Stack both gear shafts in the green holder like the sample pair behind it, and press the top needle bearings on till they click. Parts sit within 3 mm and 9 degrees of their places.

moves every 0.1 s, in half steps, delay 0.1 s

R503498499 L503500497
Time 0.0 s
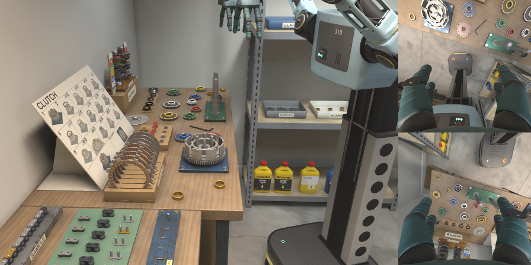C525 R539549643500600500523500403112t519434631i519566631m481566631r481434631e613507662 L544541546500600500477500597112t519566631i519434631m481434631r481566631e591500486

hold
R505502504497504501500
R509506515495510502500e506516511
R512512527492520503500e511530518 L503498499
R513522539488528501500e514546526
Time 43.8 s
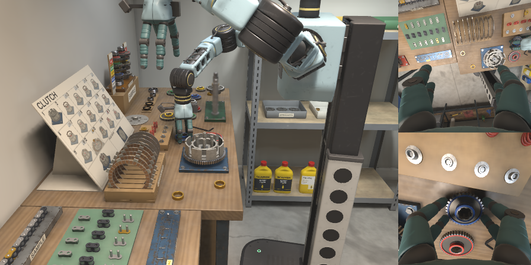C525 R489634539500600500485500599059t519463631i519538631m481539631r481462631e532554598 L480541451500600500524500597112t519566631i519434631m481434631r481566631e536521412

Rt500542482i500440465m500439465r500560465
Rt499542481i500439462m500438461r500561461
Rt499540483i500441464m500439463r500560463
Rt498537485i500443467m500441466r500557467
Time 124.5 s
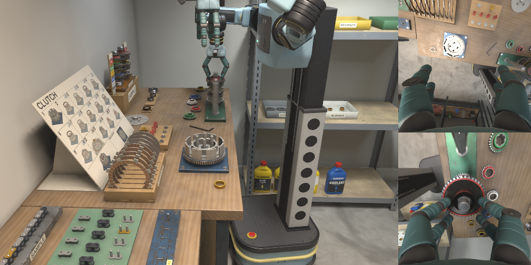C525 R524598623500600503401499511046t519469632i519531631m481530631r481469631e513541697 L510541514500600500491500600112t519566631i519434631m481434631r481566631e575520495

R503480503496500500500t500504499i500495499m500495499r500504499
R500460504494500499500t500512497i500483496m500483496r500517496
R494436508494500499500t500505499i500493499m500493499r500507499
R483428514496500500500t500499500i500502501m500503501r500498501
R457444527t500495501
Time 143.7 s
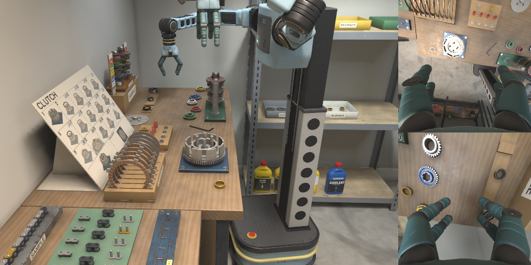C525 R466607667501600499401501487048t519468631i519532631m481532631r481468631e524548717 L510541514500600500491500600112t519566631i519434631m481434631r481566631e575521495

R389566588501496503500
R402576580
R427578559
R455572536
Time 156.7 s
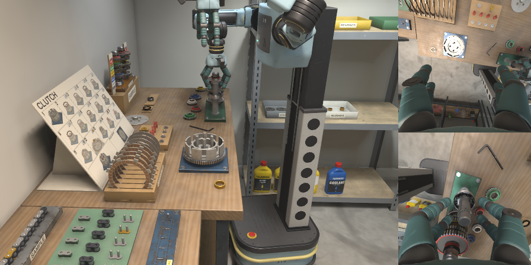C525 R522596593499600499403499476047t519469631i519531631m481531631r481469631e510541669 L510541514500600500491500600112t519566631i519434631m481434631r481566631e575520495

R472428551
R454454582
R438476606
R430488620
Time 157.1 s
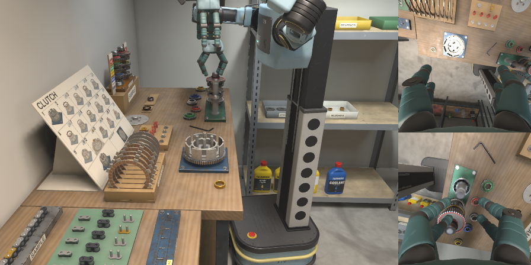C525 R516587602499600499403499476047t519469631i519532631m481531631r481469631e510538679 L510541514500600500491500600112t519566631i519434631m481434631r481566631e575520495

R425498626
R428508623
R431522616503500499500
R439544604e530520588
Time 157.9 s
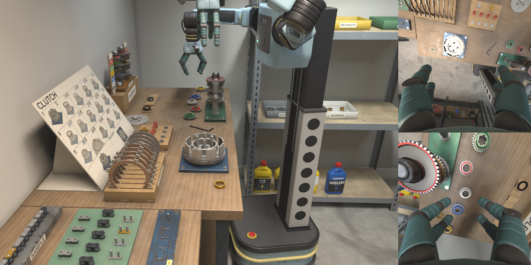C525 R497600633500600500403500476047t519469631i519532631m481531631r481469631e517545707 L510541514500600500491500600112t519566631i519434631m481434631r481566631e575520495

R497638512
R502630505
R503608503e502540492
R504576502
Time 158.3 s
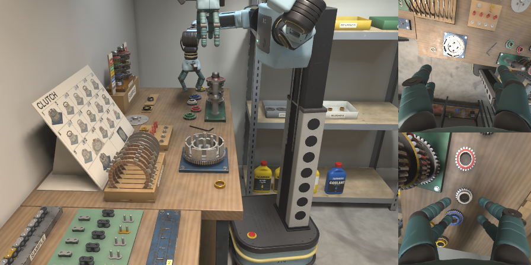C525 R497620634500600500403501476047t519469631i519532631m481531631r481469631e518554707 L510541514500600500491500600112t519566631i519434631m481434631r481566631e575520495

hold
hold
hold
hold
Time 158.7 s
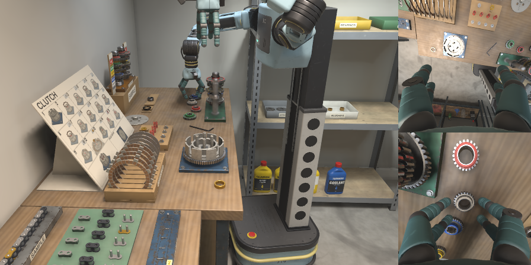C525 R497625634500600500403500476047t519469631i519532631m481531631r481469631e518555706 L510541514500600500491500600112t519566631i519434631m481434631r481566631e575520495

hold
R501518503
R502534501
R502548501
R502550501t500506500i500494500m500494500r500506500
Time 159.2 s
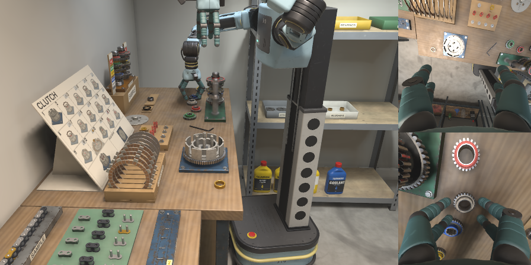C525 R497628634500600500403500476047t519469631i519532631m481531631r481469631e518557705 L510541514500600500491500600112t519566631i519434631m481434631r481566631e575520495

R502538501500498500500t500512500i500488500m500488500r500512500
R501522503499496502500t500503500i500497500m500497500r500502500
Rt500511497i500483495m500482495r500518495
Rt500526488i500461480m500460479r500540479
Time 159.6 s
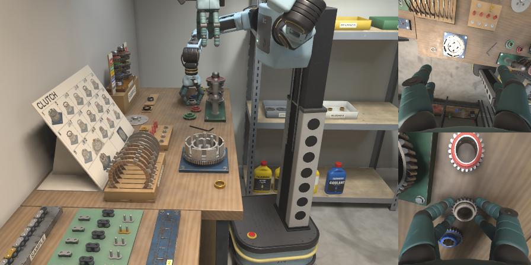C525 R497634634500600500403500475034t519475631i519525631m481526631r481475631e518559705 L510541514500600500491500600112t519566631i519434631m481434631r481566631e575520495

R503504503500498500500t500539477i500447459m500446458r500554458
Rt499539476i500447456m500446455r500554455
Rt498537477
Rt498536478
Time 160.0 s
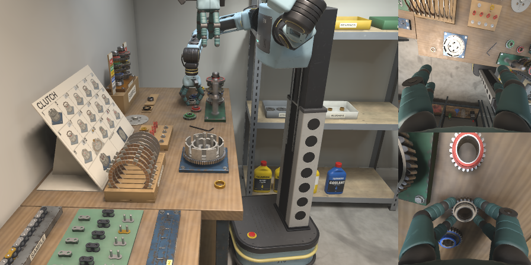C525 R497634634499600500403500474028t520479629i519523630m481523630r481477630e518559705 L510541514500600500491500600112t519566631i519434631m481434631r481566631e575520495

Rr500552456
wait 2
R501482503
R502458501
R503416499
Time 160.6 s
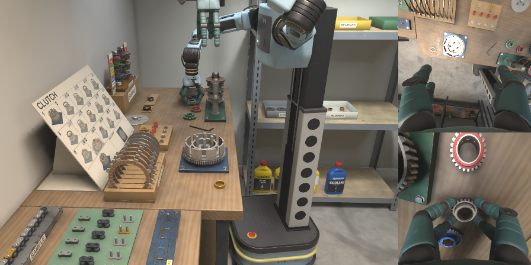C525 R497632634500600500403500474028t520479629i519523630m481523630r481477630e518558705 L510541514500600500491500600112t519566631i519434631m481434631r481566631e575520495

R506382496
R509358489e492442503
R516352479e487436490
R526358463e482436476
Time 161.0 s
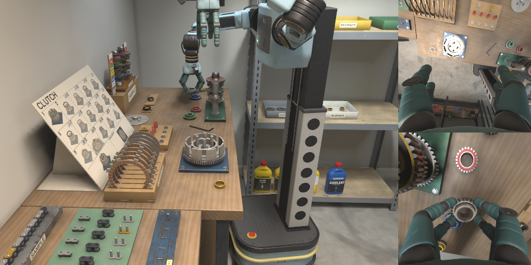C525 R497613633499600500403499474028t520479629i519523630m481523630r481477630e518551706 L510541514500600500491500600112t519566631i519434631m481434631r481566631e575520495

R538374447
R546400433
R554424421501502498500
R563440406
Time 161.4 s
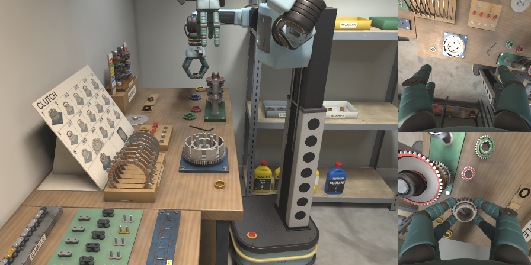C525 R503597623499600500403499474028t520479629i519523630m481523630r481477630e514544699 L510541514500600500491500600112t519566631i519434631m481434631r481566631e575520495

R571450392
R579458380498502499500
R581466376
R575476389497502501500e494482383
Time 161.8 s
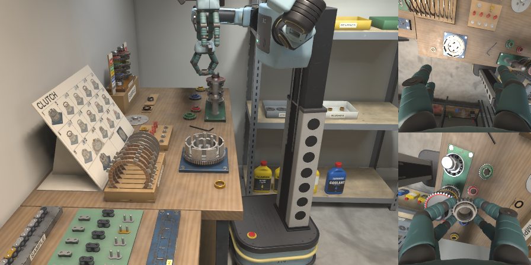C525 R514590606500600500403500476028t520479629i519523630m481523630r481477630e510541682 L510541514500600500491500600112t519566631i519434631m481434631r481566631e575520495

R564488408e500486403
R544504439
R526520468
R512528488t498535479m501447455r501552456
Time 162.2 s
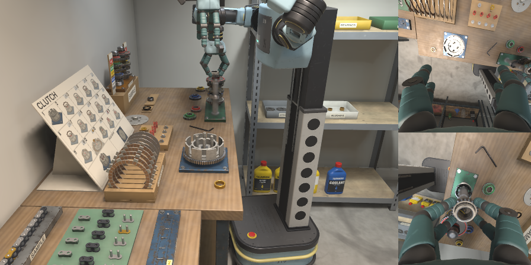C525 R522589594500600500403500476028t520479629i519523630m481523630r481477630e510539670 L510541514500600500491500600112t519566631i519434631m481434631r481566631e575520495

R505528498
R502520501
hold
hold
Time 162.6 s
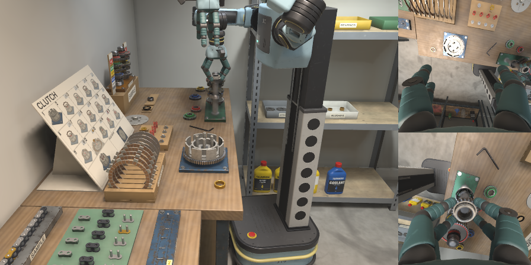C525 R522593593500600500403500476028t519479629i519523630m481524630r481477630e510541669 L510541514500600500491500600112t519566631i519434631m481434631r481566631e575520495

hold
hold
R503504503501500503500
R503510503
R504512502503500503500
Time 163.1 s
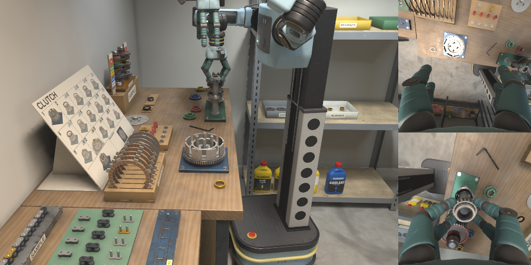C525 R522594593499600500403499476028t519479629i519523630m481524630r481477630e510541669 L510541514500600500491500600112t519566631i519434631m481434631r481566631e575520495

R504512502
R501508503
hold
R502502501
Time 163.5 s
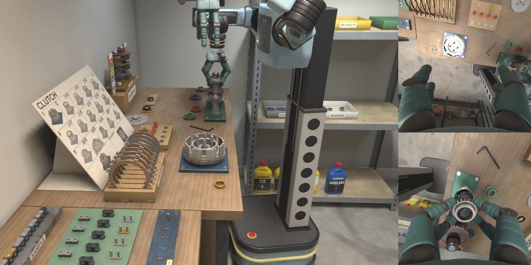C525 R522596593498600501403498476028t519479629i519523630m481524630r481477630e510542668 L510541514500600500491500600112t519566631i519434631m481434631r481566631e575520495

R504500502
R505500502
R504500506
R502502505
R501502503t499535480i501448456m501447455r501552456
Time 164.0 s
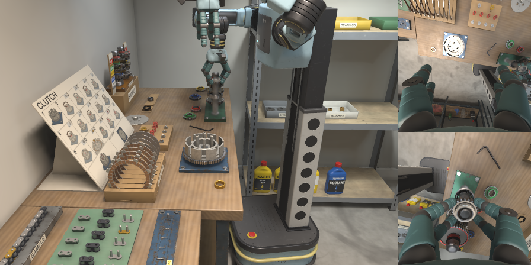C525 R522596593498600501403498476028t519479629i519523630m481524630r481477630e510542668 L510541514500600500491500600112t519566631i519434631m481434631r481566631e575520495

hold
hold
Rt498535480i501448455m501447454r501552455
hold
hold
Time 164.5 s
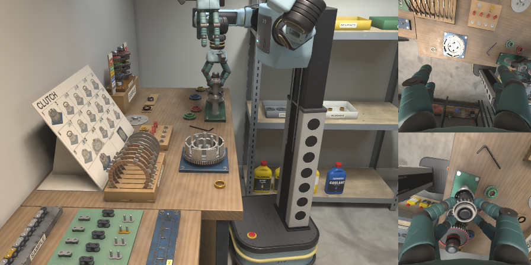C525 R522596593498600501403498476028t520479629i519523630m481523630r481477630e510542668 L510541514500600500491500600112t519566631i519434631m481434631r481566631e575520495

R503514503i501448456m501447455r501552456
R503530503
R503550503i501448455m501447454r501552455
R501562503i501448455m501447454r501552455
R501566503i501448455m501447454r501552455
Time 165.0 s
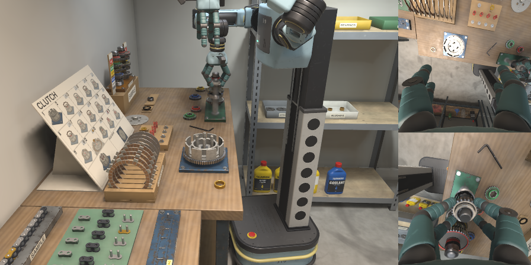C525 R522601593498600501403498476028t520479629i519523630m481523630r481477630e510545668 L510541514500600500491500600112t519566631i519434631m481434631r481566631e575520495

R501560503i501448455m501447454r501552455
R503552503i501448455m501447454r501552455
R503542503t499528487i501455471m501455470r501545471
R503530503t499510497i501482494m501482494r501518494
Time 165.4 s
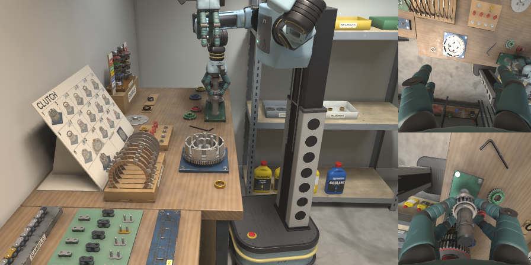C525 R522609593498600501403498476028t520479629i519523630m481523630r481477630e510548668 L510541514500600500491500600112t519566631i519434631m481434631r481566631e575520495

R501514503t500499500i500501500m500501500r500499500
R501502503t500497500i500503500m500503500r500497500e499494502
Rt500497500i500503500m500504500r500497500
Rm500502500r500498500
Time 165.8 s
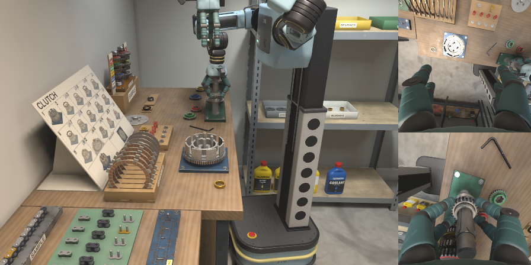C525 R522611593498600501403498476035t520475629i519526630m481527630r481474630e510549668 L510541514500600500491500600112t519566631i519434631m481434631r481566631e575520495

Ri500501500
Rt499499500r500499500
hold
hold
R504480502499500497500
